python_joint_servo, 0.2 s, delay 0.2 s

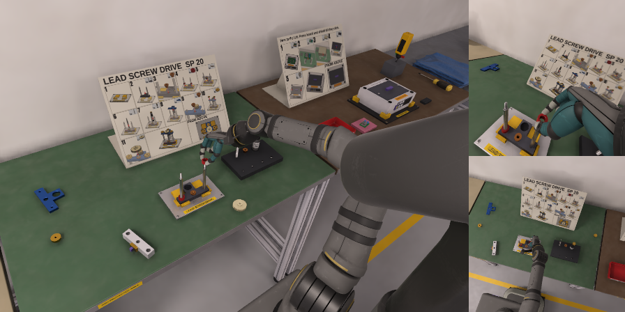R joints 78 35 75 102 -2 33 -6, 534 -31 145, 0 47 -88, 100 0 0, 7, tips 13 26 104, 13 53 105, 6 37 56. Torso joints 497. Base. Camera -50 362 788, 57 -49 -66, -59 -80 9
arm.servo_j([1.364, 0.604, 1.309, 1.788, -0.039, 0.582, -0.101])
arm.gripper.move(0.007)
arm.move_thumb(0.013, 0.026, 0.104)
arm.move_index(0.013, 0.053, 0.105)
arm.move_middle(0.006, 0.037, 0.056)
torso.move(0.497)
base.move(0.000, 0.000, 0.000)

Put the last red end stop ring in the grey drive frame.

arm.servo_j([1.341, 0.641, 1.269, 1.830, -0.059, 0.513, -0.122])
arm.gripper.move(0.000)
arm.move_thumb(0.013, 0.031, 0.103)
arm.move_index(0.014, 0.049, 0.104)
arm.move_middle(0.006, 0.037, 0.055)
